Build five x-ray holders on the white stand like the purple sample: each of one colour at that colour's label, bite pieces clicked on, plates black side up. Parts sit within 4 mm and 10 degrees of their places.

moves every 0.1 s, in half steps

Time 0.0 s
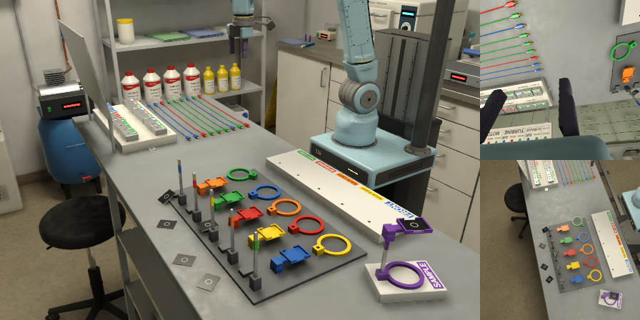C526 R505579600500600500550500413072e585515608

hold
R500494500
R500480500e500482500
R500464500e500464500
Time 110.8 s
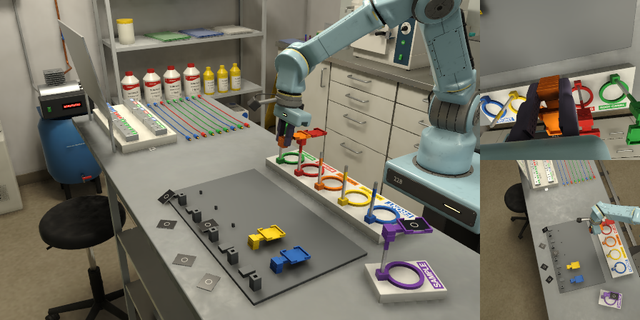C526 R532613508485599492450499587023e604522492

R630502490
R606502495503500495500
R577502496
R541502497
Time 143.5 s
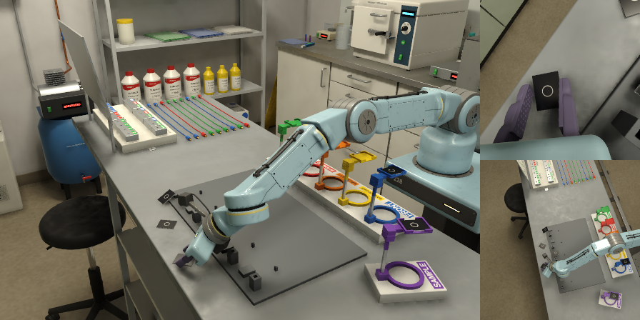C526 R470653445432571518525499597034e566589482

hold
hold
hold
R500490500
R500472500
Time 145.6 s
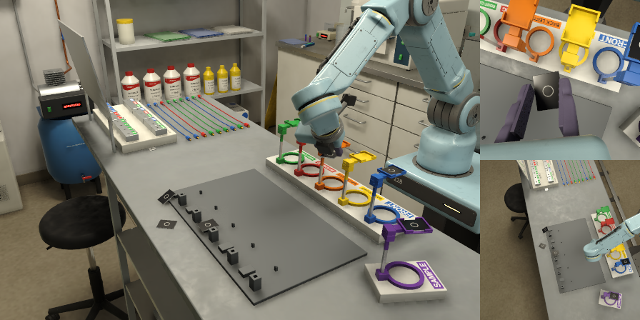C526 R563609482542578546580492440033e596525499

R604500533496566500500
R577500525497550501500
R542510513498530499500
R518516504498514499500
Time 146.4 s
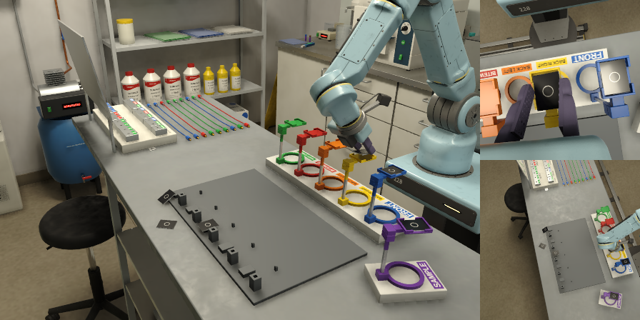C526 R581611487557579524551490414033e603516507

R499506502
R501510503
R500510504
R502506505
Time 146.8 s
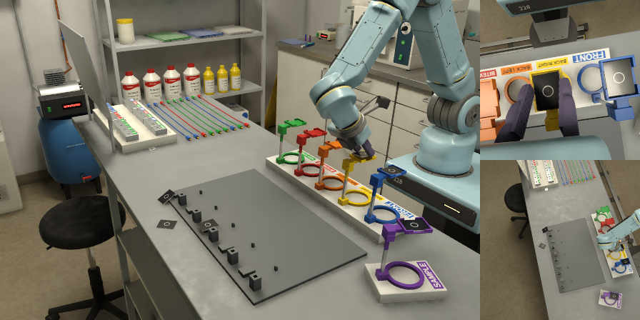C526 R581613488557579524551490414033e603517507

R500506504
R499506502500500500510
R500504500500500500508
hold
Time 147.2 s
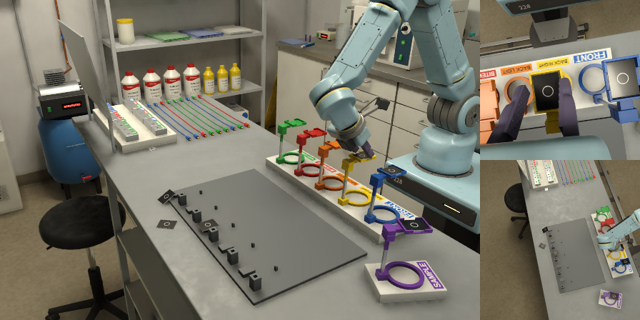C526 R581614489557579524551490414041e602517507

hold
hold
R501500498
R502498496
R502498496
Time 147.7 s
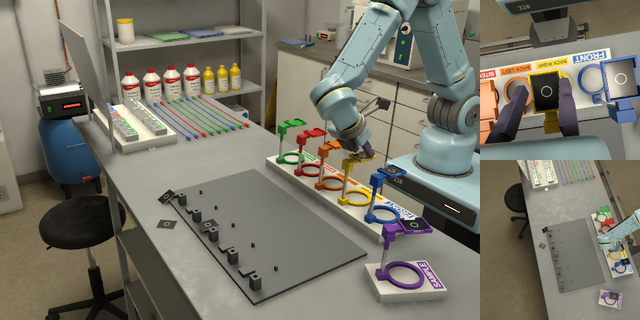C526 R581614488557579524551490414041e602517507

hold
hold
R500484500
R500468500
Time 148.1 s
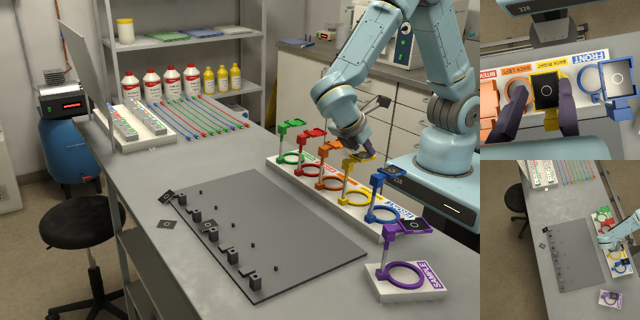C526 R581611488556579524551490414041e603517507

R500462500
R497464501
R498478499
R500492500
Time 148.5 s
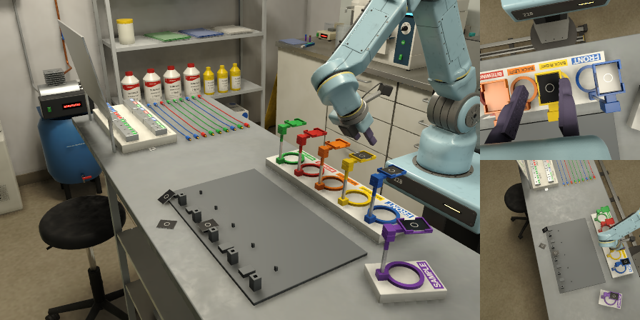C526 R581605488556579524551490414041e606514509

hold
hold
B500499500
B500492500
B500480500
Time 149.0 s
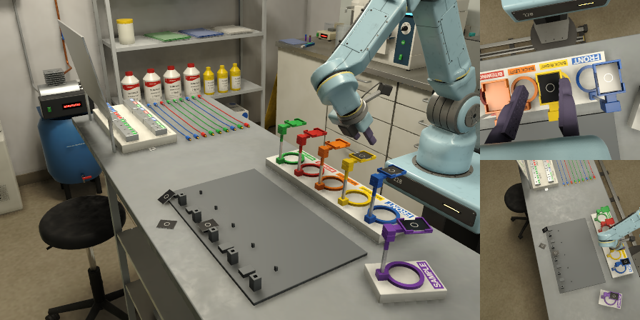C526 R581605488556579524551490414041e606514510

B500466500
B500454500
B500446500
B500443500
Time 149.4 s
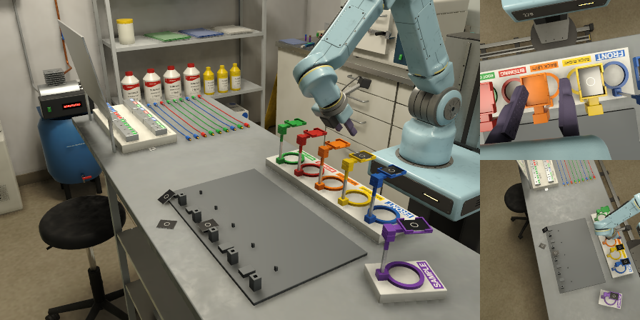C526 R571605505557579524551490414041e597514526

B500444500
B500449500
B500458500
B500470500
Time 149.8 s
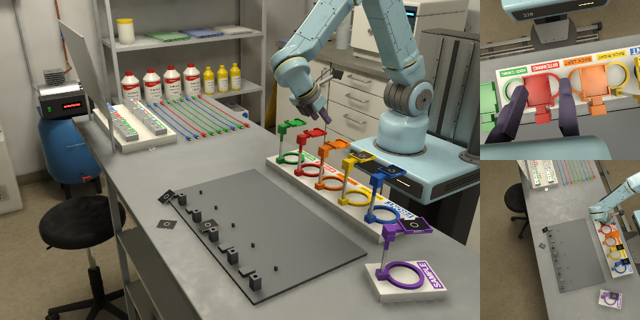C526 R561605523557579524551490414041e585514545

B500484500
hold
hold
hold
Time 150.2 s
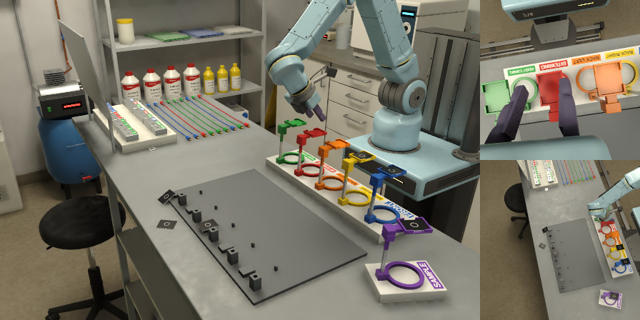C526 R558605528557579524551490414041e583514549

hold
hold
hold
R491500491499512502500
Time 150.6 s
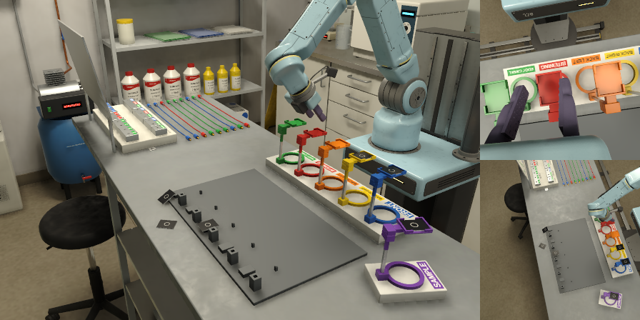C526 R558605528557579523550490414041e583514549

R478500481498526504500
R457502464498550508500
R440502450499572511500
R427508439500586513500
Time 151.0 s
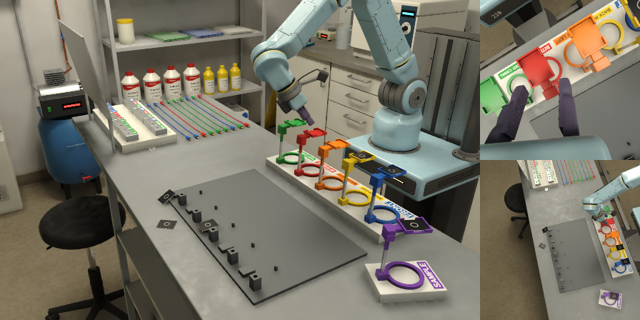C526 R547606519556583499510492401041e580516548

R420516436502592514500
R416526434507596514500
R412538434507598512500
R412546434510598511500
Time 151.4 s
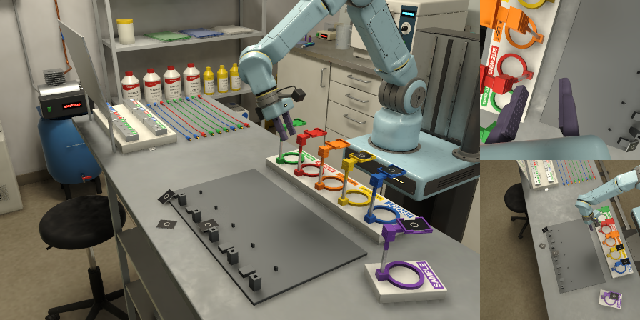C526 R529612505535589470442495418041e576521543

R412548439511596510500
R412548439514598509500
R413548441514598507500
R416546443514594504500
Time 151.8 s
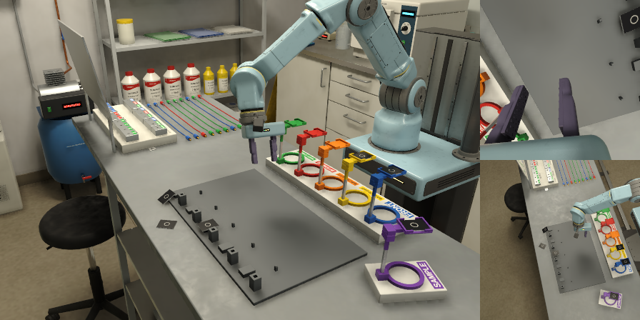C526 R510623492506593465403497477041e573529529

R422544450513588501500
R425542452512586499500
R429542453512582497500
R431540454511580496500
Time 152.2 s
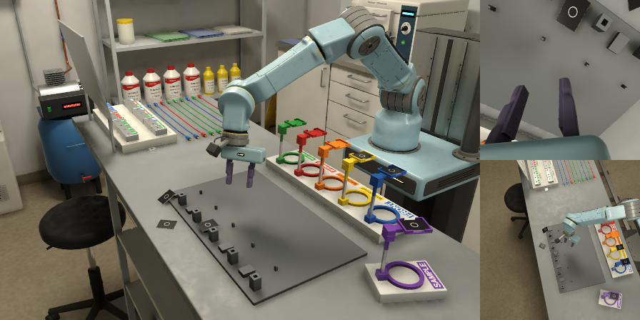C526 R495631484490596475405498532041e572545511

R433540455509580495500
R436542457508576493500
R445544461506566492500
R456542471504554495500
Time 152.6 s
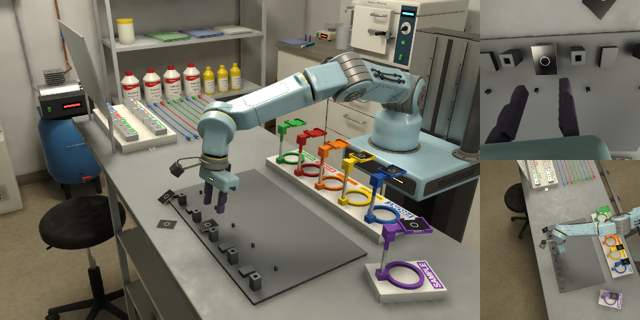C526 R480640474485598490441499581041e566569501

R475532482504534497500
R489522490501514498500
R496510498500504500500
R500504500
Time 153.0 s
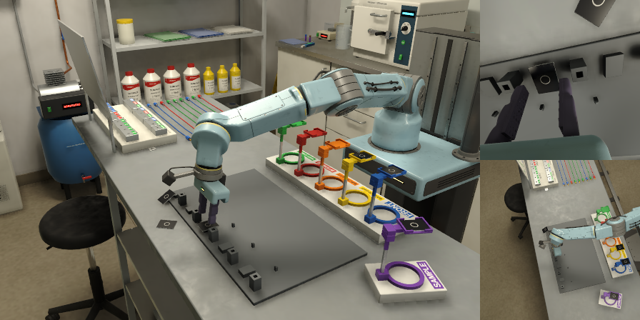C526 R478644472485599492451499587041e562579501

hold
hold
R500508500
R501516498
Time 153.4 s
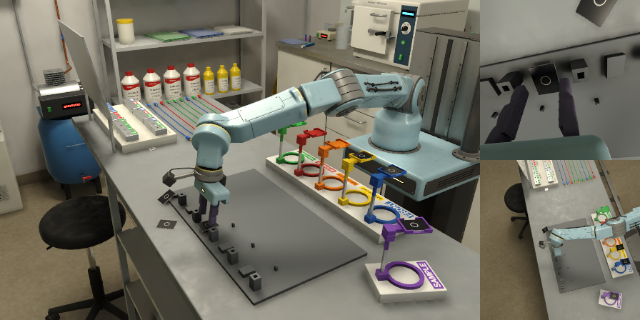C526 R478646472485599492450499587041e562579501

R501520498
R501518498
R501516498
R501512498
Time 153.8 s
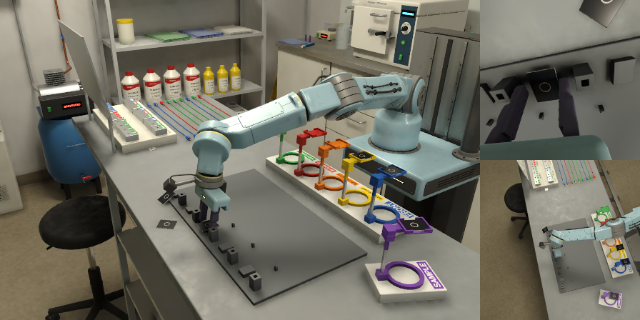C526 R478649471485599492450499587041e562581501

R501506498
hold
R500500500499500502460
hold
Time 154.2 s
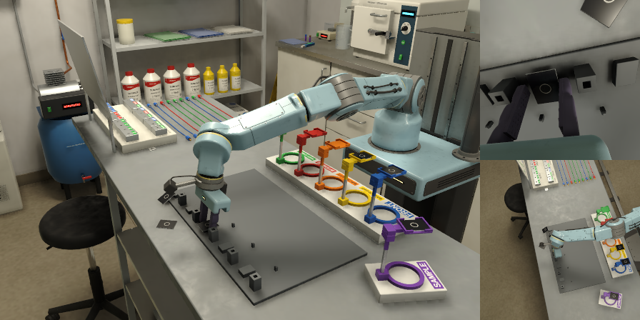C526 R478650471484598492450499587039e562581500

R500500500500500500500
hold
hold
hold
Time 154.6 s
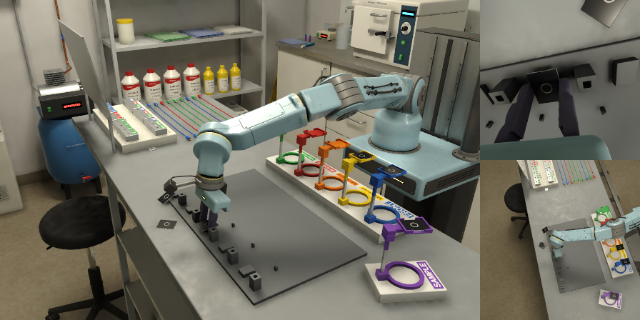C526 R478650471484598492450499587033e562581500

R499486502
R500468500
R504440502
R509420504
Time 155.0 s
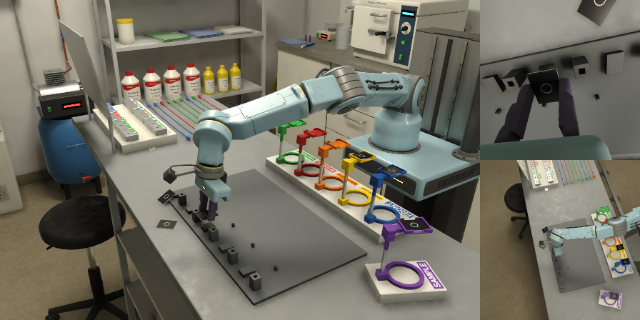C526 R478640472484598492450499587033e563577501

R530406516
R552406526501500503500
R572412536e588400486
R584424542503500504500e597402490
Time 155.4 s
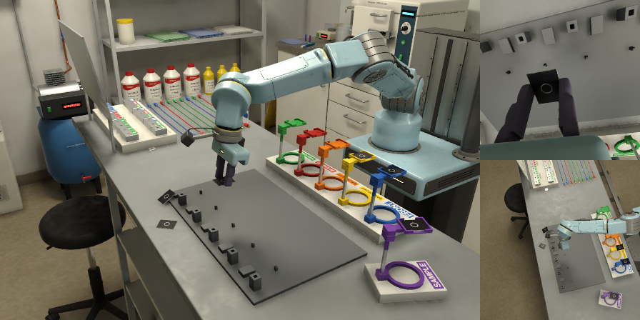C526 R491621478482598492450498587033e576558499

R591434547502500505500
R600446551502502505500
R608458557503502504500
R616478559503500504500
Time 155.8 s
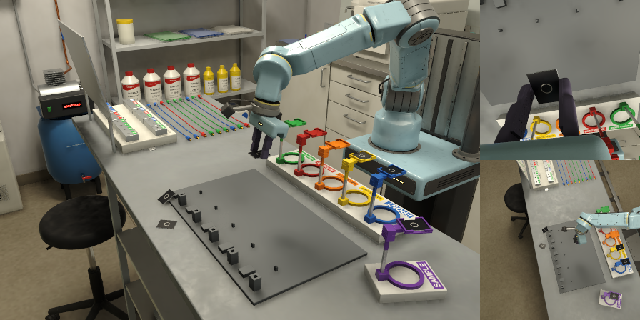C526 R513610489478597493451496587033e599537502

R621492563502500505500
R622498564502502505500
R623500562502502505500
R619502562502500505500
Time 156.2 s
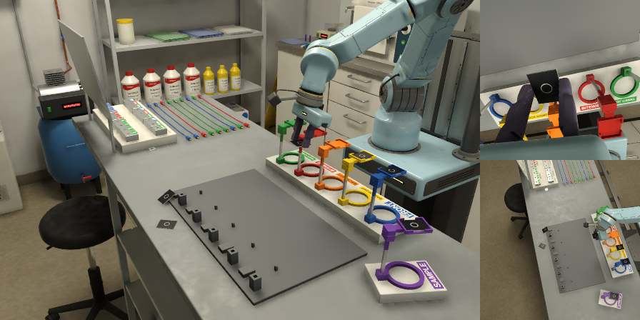C526 R540610503474596493451493587033e622522512

R615502561502500505500e588448572
R601502554502502505500
R585504544503502504500
R556510526
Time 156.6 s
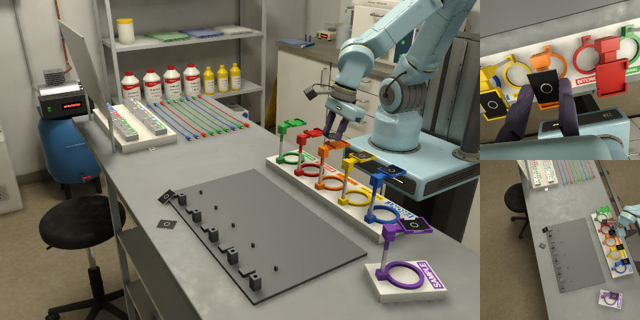C526 R560610513471596494452491587033e639513526

R529516514502500501500
R508512506
hold
hold
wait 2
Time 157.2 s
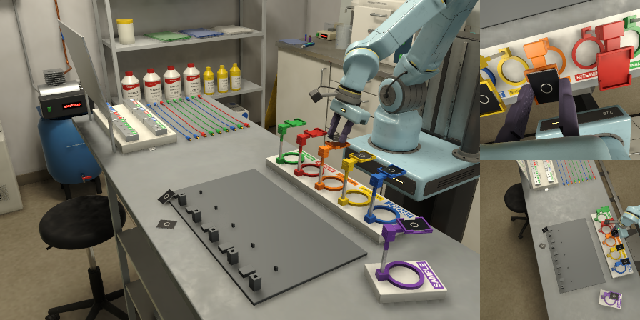C526 R562612514471595495452490587033e641512527

R503506499499500502500
R505512498496500503500
R507512499
R505508498
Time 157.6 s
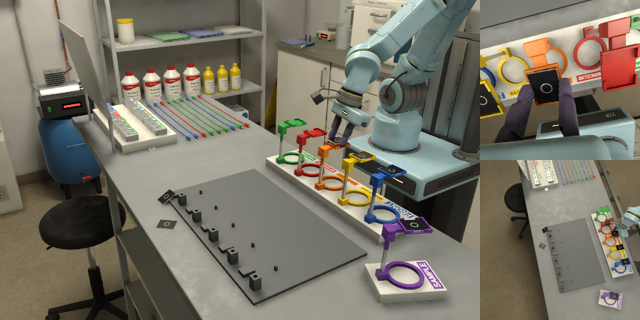C526 R563614514470595493452491587033e640512527

R504506497
R501504498500500500510
R500502500500500500508
hold
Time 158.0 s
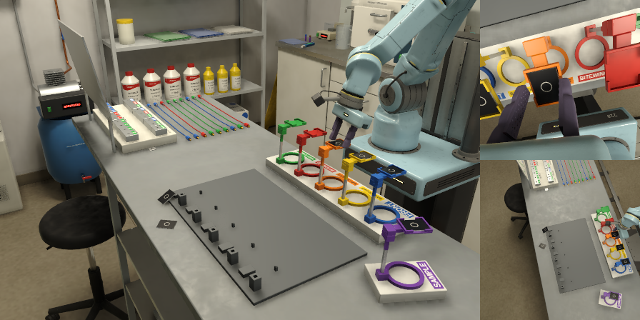C526 R564615514470595493452491587041e640512527

hold
hold
R498500504
hold
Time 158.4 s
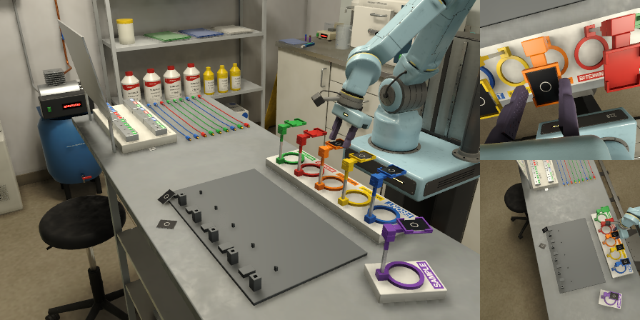C526 R564615514470595493452491587041e640512527

R498500504
hold
hold
hold
R500484500
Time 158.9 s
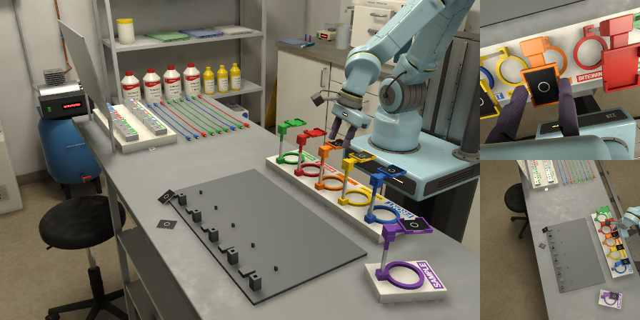C526 R563615515470595493452491587041e639512527

R498472499
R486474498500498500500
R464484496
R435494496497498501500e453508473
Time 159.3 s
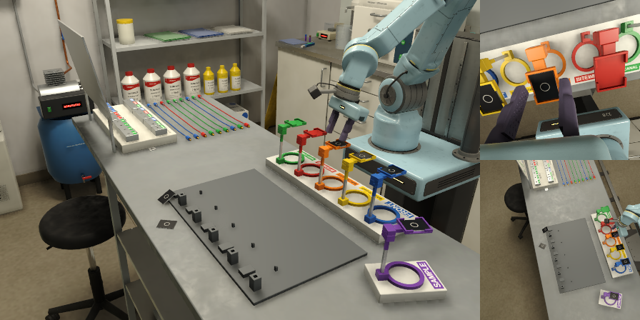C526 R561610514470595493451491587041e639512528

R416498496496498500500e438524449
R399500495496498500500e430538432
R391500493496496500500e416540443
R387500491496496500500e403532466
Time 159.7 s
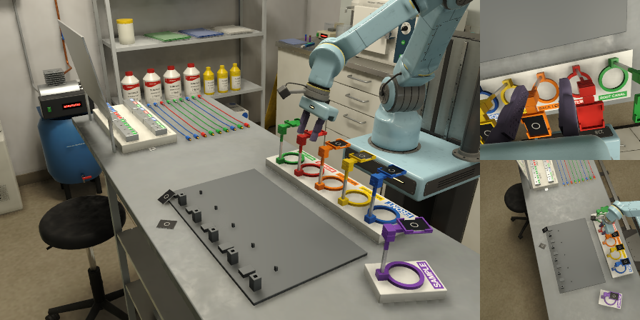C526 R539610513470595489449494586041e624519515

R382500493494496499500e397530480
R377498493494496499500
R369498492494496499500
R367500491494494499500
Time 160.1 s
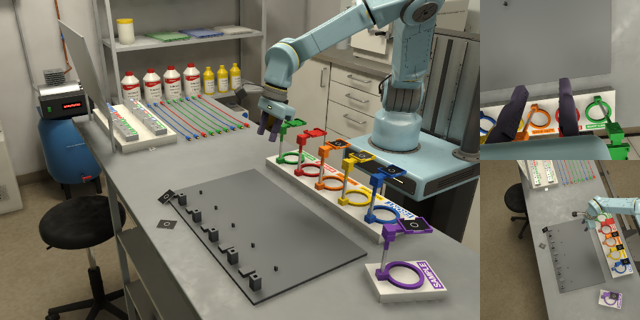C526 R512610512471595485447497585041e600527511

R366508490494494499500
R363522491493496501500
R361550490493496501500
R367572491496496500500
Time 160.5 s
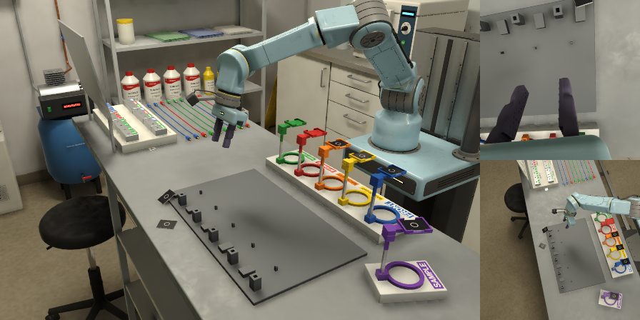C526 R482615510473594480444501583041e574543513

R381578491496496500500
R396574491495496502500
R407570492495496502500
R419572493496496500500
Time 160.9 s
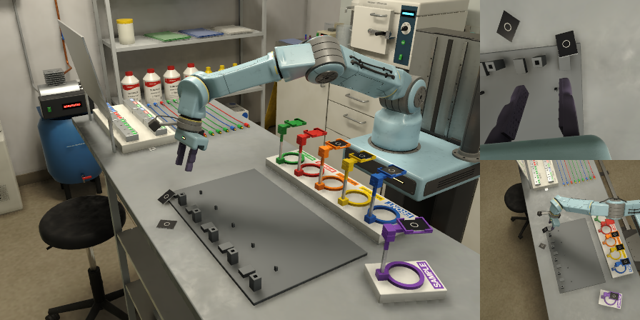C526 R458632509474594476442504581041e551566519

R430570494496498500500
R448560493
R469546495
R487526494
